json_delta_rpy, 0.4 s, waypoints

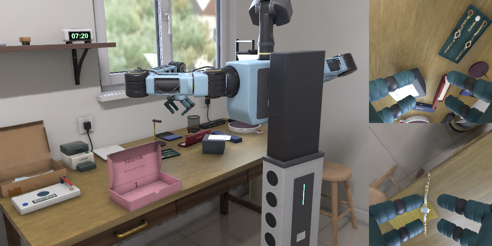R 331 -483 75, 0 1 -100, 37 93 1, 16, tips 19 -16 109, 19 16 109, -19 16 109, -19 -16 109. L 423 179 241, 17 -14 -97, 86 50 8, 36, tips 19 26 111, 19 -26 111, -19 -26 111, -19 26 111. Base. Camera -914 927 584, 84 -48 -25, -51 -86 -3

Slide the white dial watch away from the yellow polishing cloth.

{"right": {"position": {"x": -4.4, "y": -15.5, "z": -35.0}, "rotation": {"roll": -0.5, "pitch": 0.0, "yaw": -1.3}, "thumb": {"thumb_x": 0.0, "thumb_y": -0.2, "thumb_z": 0.1}, "index": {"index_x": 0.0, "index_y": 0.3, "index_z": 0.2}, "middle": {"middle_x": 0.0, "middle_y": -0.1, "middle_z": 0.1}, "ring": {"ring_x": 0.0, "ring_y": 0.1, "ring_z": 0.1}}, "left": {"position": {"x": 0.2, "y": 0.1, "z": -0.1}, "thumb": {"thumb_x": 0.0, "thumb_y": 0.2, "thumb_z": 0.1}, "index": {"index_x": 0.0, "index_y": 0.4, "index_z": 0.0}, "middle": {"middle_x": 0.0, "middle_y": -0.3, "middle_z": 0.1}, "ring": {"ring_x": 0.0, "ring_y": 0.3, "ring_z": 0.1}}}
